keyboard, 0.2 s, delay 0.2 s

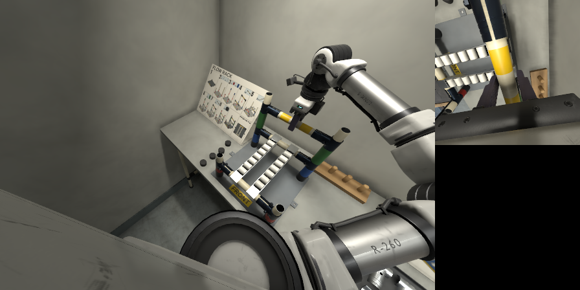R 292 372 409, 0 100 0, 74 0 68, 35. Base. Camera 621, 0 77 64, 100 0 0

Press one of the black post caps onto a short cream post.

> r7 z15
